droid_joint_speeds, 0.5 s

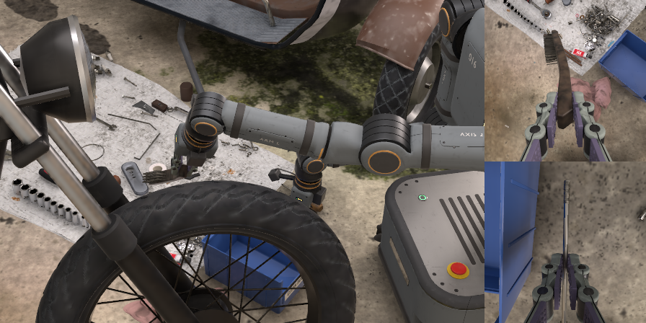R joints -5 -1 94 -3 -84 38, 415 -222 105, 8 -4 -100, -61 -79 -2, 6. L joints 77 -19 24 14 -81 104, 709 -75 468, 22 -40 -89, -97 2 -26, 16. Torso joints 148. Camera 784 1182 1576, -12 -74 -66, -99 17 -1

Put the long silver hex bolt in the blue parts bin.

[0.40, -0.17, -0.26, -0.06, -0.10, 0.20, 1.00, 0.00, 0.00, 0.00, 0.00, 0.00, 0.00, 1.00, 0.000]
